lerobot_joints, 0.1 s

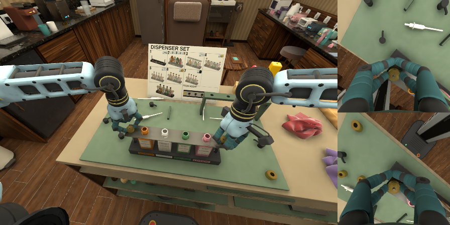R joints 129 43 -125 122 -66 76 119, 373 -159 151, -7 -6 -100, -61 79 0, 0, tips 19 -8 127, 19 4 125, -19 18 131, -19 -18 131. L joints 111 57 -105 125 -84 87 13, 404 200 152, 7 6 -100, 61 -79 0, 0, tips 19 8 127, 19 -4 125, -19 -17 130, -19 18 130. Torso joints 697. Base. Camera 132 10 545, 66 9 -75, 13 -99 0
{"right_j1.pos": 129.3, "right_j2.pos": 42.6, "right_j3.pos": -124.9, "right_j4.pos": 122.2, "right_j5.pos": -66.0, "right_j6.pos": 75.5, "right_j7.pos": 119.1, "right_grip.pos": 0, "right_thumb_x.pos": 18.6, "right_thumb_y.pos": -7.5, "right_thumb_z.pos": 126.8, "right_index_x.pos": 18.6, "right_index_y.pos": 3.7, "right_index_z.pos": 125.3, "right_middle_x.pos": -18.6, "right_middle_y.pos": 18.3, "right_middle_z.pos": 131.0, "right_ring_x.pos": -18.6, "right_ring_y.pos": -17.8, "right_ring_z.pos": 130.5, "left_j1.pos": 111.1, "left_j2.pos": 57.3, "left_j3.pos": -105.5, "left_j4.pos": 124.5, "left_j5.pos": -84.5, "left_j6.pos": 87.0, "left_j7.pos": 13.0, "left_grip.pos": 0, "left_thumb_x.pos": 18.5, "left_thumb_y.pos": 7.7, "left_thumb_z.pos": 126.9, "left_index_x.pos": 18.6, "left_index_y.pos": -3.7, "left_index_z.pos": 125.5, "left_middle_x.pos": -18.6, "left_middle_y.pos": -17.4, "left_middle_z.pos": 130.2, "left_ring_x.pos": -18.6, "left_ring_y.pos": 18.5, "left_ring_z.pos": 130.5, "t1.pos": 697.2, "forward.pos": 0.0, "left.pos": 0.0, "turn_left.pos": 0.0}

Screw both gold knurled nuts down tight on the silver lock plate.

{"right_j1.pos": 129.4, "right_j2.pos": 42.5, "right_j3.pos": -124.8, "right_j4.pos": 122.3, "right_j5.pos": -66.0, "right_j6.pos": 75.5, "right_j7.pos": 119.3, "right_grip.pos": 0, "right_thumb_x.pos": 18.6, "right_thumb_y.pos": -1.0, "right_thumb_z.pos": 123.3, "right_index_x.pos": 18.6, "right_index_y.pos": -5.8, "right_index_z.pos": 120.4, "right_middle_x.pos": -18.6, "right_middle_y.pos": -8.4, "right_middle_z.pos": 118.3, "right_ring_x.pos": -18.6, "right_ring_y.pos": 7.4, "right_ring_z.pos": 119.0, "left_j1.pos": 109.7, "left_j2.pos": 57.9, "left_j3.pos": -103.8, "left_j4.pos": 124.9, "left_j5.pos": -85.0, "left_j6.pos": 85.5, "left_j7.pos": -12.8, "left_grip.pos": 0, "left_thumb_x.pos": 18.5, "left_thumb_y.pos": 1.6, "left_thumb_z.pos": 123.7, "left_index_x.pos": 18.6, "left_index_y.pos": 5.6, "left_index_z.pos": 120.3, "left_middle_x.pos": -18.6, "left_middle_y.pos": 7.8, "left_middle_z.pos": 118.1, "left_ring_x.pos": -18.6, "left_ring_y.pos": -7.4, "left_ring_z.pos": 118.1, "t1.pos": 697.3, "forward.pos": 0.0, "left.pos": 0.0, "turn_left.pos": 0.0}
